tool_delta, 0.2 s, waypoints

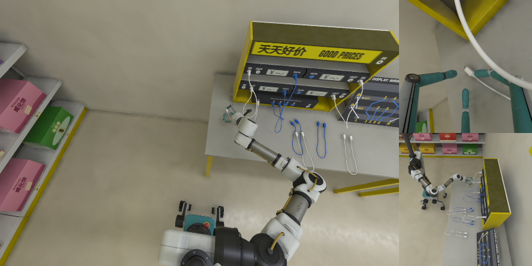R 191 917 628, -20 63 75, 16 78 -61, 42, tips 0 -27 199, 24 14 199, -24 14 200. Base. Camera 960, 0 89 46, 100 0 0

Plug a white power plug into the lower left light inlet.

R507490523500500500501t500501500i500500500m500501500 B500500500
